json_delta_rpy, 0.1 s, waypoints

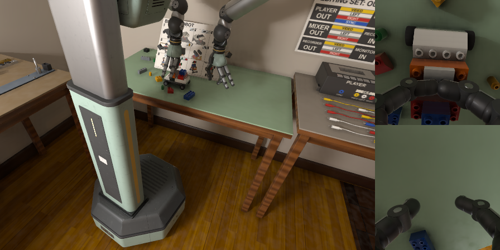R 422 -204 815, 1 0 -100, -27 -96 0, 38, tips 0 -29 144, 23 101 130, 0 27 146, -23 101 131. L 373 14 819, 0 1 -100, 98 18 0, 0, tips 0 9 130, 23 -98 133, 0 -6 131, -23 -103 129. Base. Camera -510 -574 1299, 68 37 -63, 52 -85 7

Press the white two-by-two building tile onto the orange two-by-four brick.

{"right": {"position": {"x": -0.7, "y": -0.9, "z": -0.1}, "rotation": {"roll": 0.3, "pitch": -0.1, "yaw": 0.3}, "thumb": {"thumb_x": 0.0, "thumb_y": -0.1, "thumb_z": -0.1}, "index": {"index_x": 0.0, "index_y": 1.3, "index_z": -1.2}, "middle": {"middle_x": 0.0, "middle_y": -0.3, "middle_z": 0.0}, "ring": {"ring_x": 0.0, "ring_y": 2.3, "ring_z": -2.2}}, "left": {"position": {"x": 0.3, "y": -0.3, "z": 2.0}, "grip": 0.01, "thumb": {"thumb_x": 0.0, "thumb_y": -7.8, "thumb_z": -5.4}, "index": {"index_x": 0.0, "index_y": -2.0, "index_z": -2.0}, "middle": {"middle_x": 0.0, "middle_y": 13.2, "middle_z": -8.4}, "ring": {"ring_x": 0.0, "ring_y": 5.0, "ring_z": 4.0}}, "base": {"forward": 0.0, "left": -0.4, "turn_left": 0.0}}
